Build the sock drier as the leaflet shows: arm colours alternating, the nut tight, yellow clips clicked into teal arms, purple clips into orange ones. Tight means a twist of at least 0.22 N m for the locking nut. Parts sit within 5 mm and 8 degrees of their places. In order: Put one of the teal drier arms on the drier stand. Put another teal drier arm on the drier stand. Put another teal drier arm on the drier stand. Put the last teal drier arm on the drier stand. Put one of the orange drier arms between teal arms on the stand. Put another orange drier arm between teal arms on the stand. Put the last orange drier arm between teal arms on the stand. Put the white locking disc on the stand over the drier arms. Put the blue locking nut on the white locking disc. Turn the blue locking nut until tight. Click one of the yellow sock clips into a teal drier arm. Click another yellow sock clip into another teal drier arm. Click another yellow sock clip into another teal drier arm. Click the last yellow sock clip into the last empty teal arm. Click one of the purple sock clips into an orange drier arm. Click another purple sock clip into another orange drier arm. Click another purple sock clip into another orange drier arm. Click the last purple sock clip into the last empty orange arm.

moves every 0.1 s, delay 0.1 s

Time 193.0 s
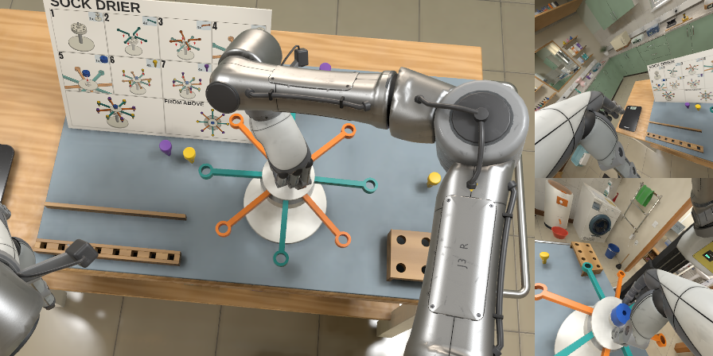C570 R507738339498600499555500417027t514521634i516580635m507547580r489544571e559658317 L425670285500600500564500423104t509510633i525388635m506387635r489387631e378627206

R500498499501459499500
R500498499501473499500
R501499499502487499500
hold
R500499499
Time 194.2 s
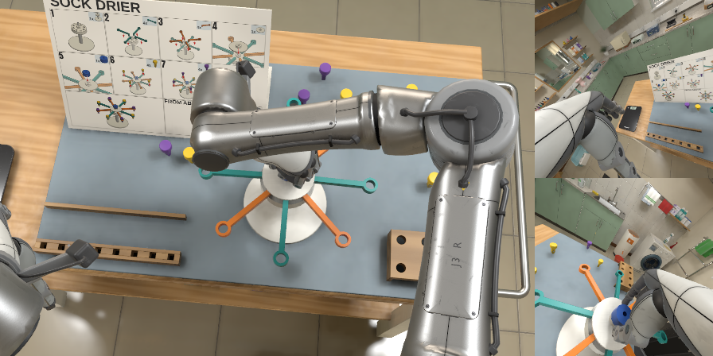C570 R507738340500600501594501465022t514524634i516578635m507547580r489544571e558658318 L426670285500600500564500423104t509510633i525388635m506387635r489387631e378627206

Rt501503500i500497500
R500499498500501500500
R500499498500511500500t500499500i500500501
R500500499499524499500t501507499i501494499r500500499
R500500499499537500500t501516496i502486496m500500497r500500497e494502502
R500499499500548500500t502524493i503477493
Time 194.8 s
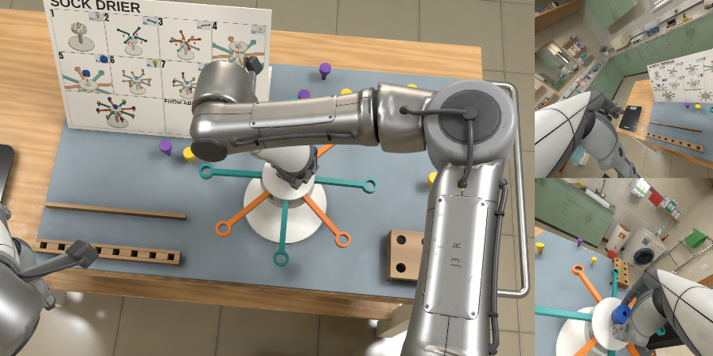C570 R507738340500600500586500450018t515526634i517574636m507547580r489544571e557658318 L426669285500600500564500423104t509510633i525388635m506387635r489387631e378627206

R500498498500553500500t502522494m500500496r500500497
R500498498500554500500t502521494m500500497r500500497e514498496
R500498498500554501500t502521494m500500497r500500497
R499498499500554501500t502521494m500500497r500501497
R499498499500554501500t502521494m500500497r500501497e531493488
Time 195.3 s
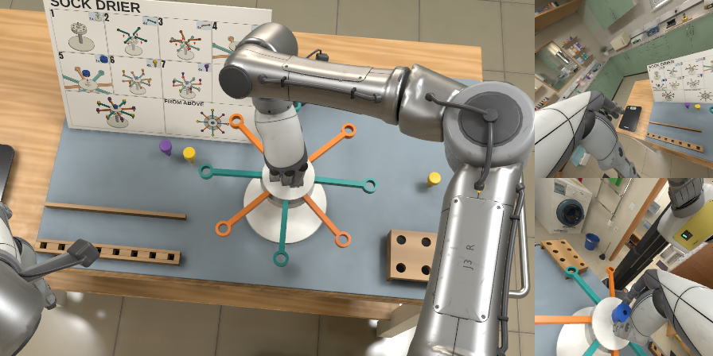C570 R507739339501600500510500400014t515529634i517573635m507547575r489544566e564657316 L426670285500600500564500423104t509510633i525388635m506387635r489387631e378627206

R499498499500554501500t502521494m500500497r500501497
R499498499501554501500t502521494m500500497r500501497
R499498499501554501500t502521494m500500497e535486480
R499499500501555501500t502521494m500501497r500501498
R499499501501554501500t501520494r500501499
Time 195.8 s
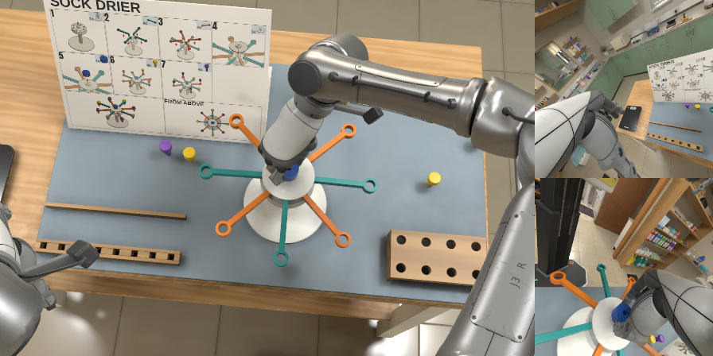C570 R507739339501600499422501438014t515529634i517573635m507547570r489545561e583651307 L426669285500600500564500423104t509510633i525388635m506387635r489387631e378627206

R500499501501545501500t501520494i502480494r500501499
R500499501501535501500t501520494
R500499501502529501500t501520494
R500499502502528501500t501519494i503481494
R500499501502528501500t501519494
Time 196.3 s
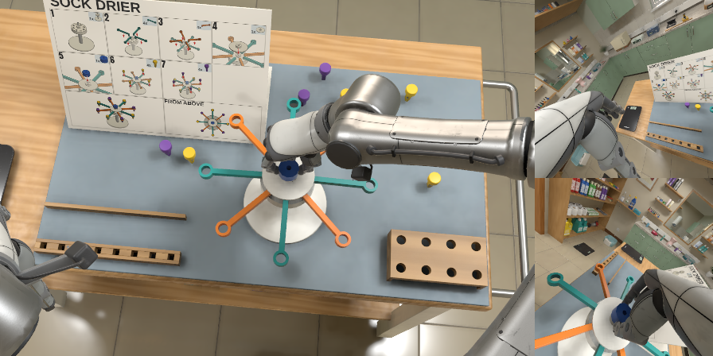C570 R506739339501600499400501510015t515529634i517572635m507548568r489546560e595645297 L425669284500600500564500423104t509510633i525388635m506387635r489387631e378627206

R500499500501527500500t501519494
R500499499501526500500t502521494i502481494
R500499500501528500500t502522494i502480494
R500499500502536500500t502522494
R500499500502544500500t502523494
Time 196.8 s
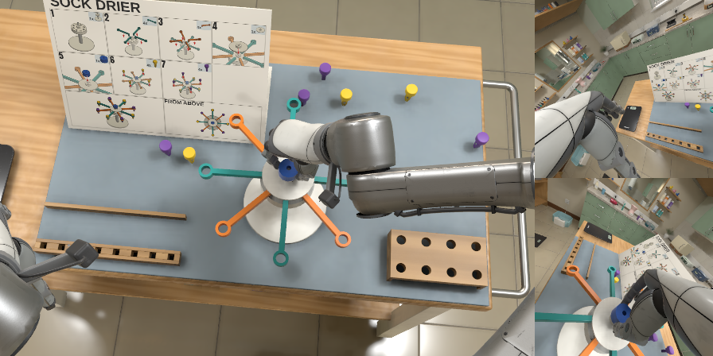C570 R506739339501600498418502557015t515528634i518571635m507548568r489546560e599647294 L426670285500600500564500423104t509510633i525388635m506387635r489387631e378627206

R500499501502549501500t502523493i501481494
R501499501501552500500t502523493e476514522
R501499501501554499500t502523493i501483494
R501499501501554498500t502522494i502483495
R501499500501554498500t502522494i502485495
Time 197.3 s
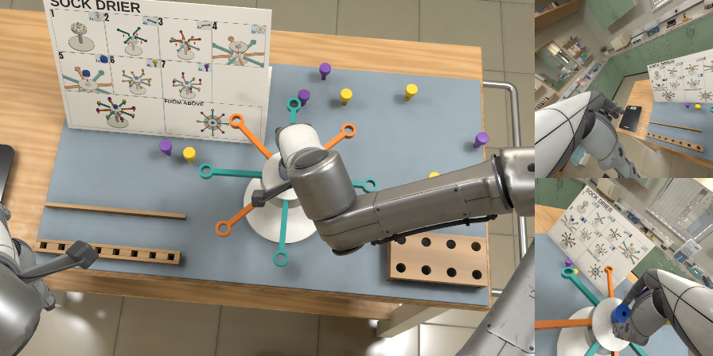C570 R506739340498600499494501600016t515527634i517570635m507548568r489546560e591653302 L425670285500600500564500423104t509510633i525388635m506387635r489387631e378627206

R501499499501553498500t502522494e453513527
R501499499501546498500t502522494
R500499499500536498500t502523494
R500498499500521498500t502524493i502484495
R500498499500508498500t503525493i503483495
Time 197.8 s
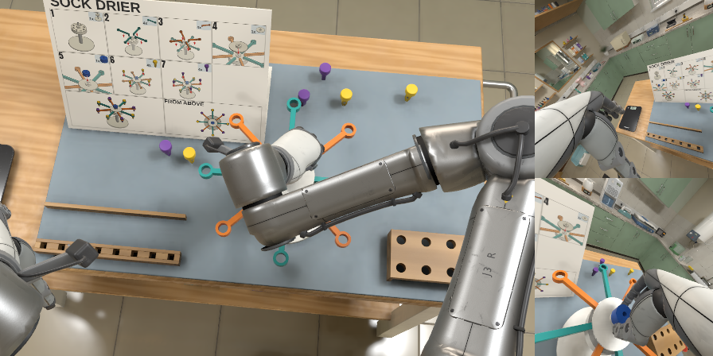C570 R506739340498600500573501569016t515527634i517570634m507548568r489546560e572659313 L425670285500600500564500423104t509510633i525388635m506387635r489387631e378627206

Rt503524493
Rt502524493
R500499499500500500500t502523494
Rt502523494
Rt502523493
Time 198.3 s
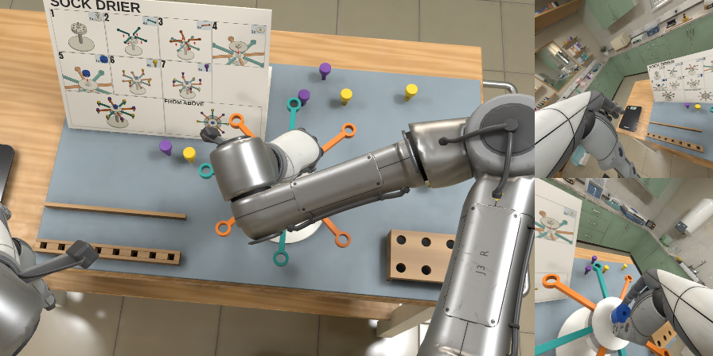C570 R506739340499600499578501563016t515528634i517571635m507548568r489546560e570660314 L426669285500600500564500423104t509510633i525388635m506387635r489387631e378627206

Rt502522493
Rt502521494i502483495
Rt501510498i501492498
Rt500500501i501500500
Rt500499500i500501500
hold
Rt500500499i500501500
Rt500499500i500502500
Rt499495500i500505500m500500501r500499501
Rt499494500i499506500m500499506r500498505
Rt499496499m500498508r500499506
Rt500499500i499503500m500498508r500500507
